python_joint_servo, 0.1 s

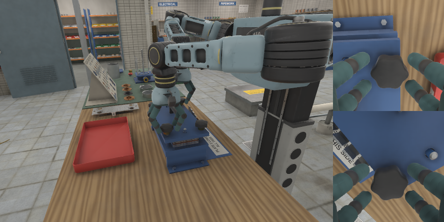R joints 112 40 -114 128 -82 73 -62, 348 -108 996, -1 0 -100, 83 -56 -1, 41, tips 19 -29 131, 19 29 131, -19 28 131, -19 -29 131. L joints 93 34 -96 99 -88 85 61, 469 106 996, -1 0 -100, 100 -6 -1, 41, tips 18 29 131, 19 -29 131, -19 -29 131, -19 29 131. Torso joints 743. Base. Camera 603 631 1291, -23 -88 -41, -96 26 -3
right.servo_j([1.952, 0.705, -1.991, 2.239, -1.437, 1.267, -1.090])
right.gripper.move(0.041)
right.move_thumb(0.019, -0.029, 0.131)
right.move_index(0.019, 0.029, 0.131)
right.move_middle(-0.019, 0.028, 0.131)
right.move_ring(-0.019, -0.029, 0.131)
left.servo_j([1.628, 0.599, -1.681, 1.734, -1.536, 1.491, 1.069])
left.gripper.move(0.041)
left.move_thumb(0.018, 0.029, 0.131)
left.move_index(0.019, -0.029, 0.131)
left.move_middle(-0.019, -0.029, 0.131)
left.move_ring(-0.019, 0.029, 0.131)
torso.move(0.743)
base.move(0.000, 0.000, 0.000)

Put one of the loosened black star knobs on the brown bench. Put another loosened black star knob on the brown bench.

right.servo_j([1.985, 0.697, -2.022, 2.240, -1.420, 1.239, -0.450])
right.move_thumb(0.019, -0.028, 0.130)
right.move_ring(-0.019, -0.030, 0.131)
left.servo_j([1.635, 0.602, -1.686, 1.735, -1.528, 1.484, 0.412])
left.move_thumb(0.018, 0.029, 0.132)
left.move_index(0.019, -0.029, 0.132)
left.move_ring(-0.019, 0.029, 0.132)
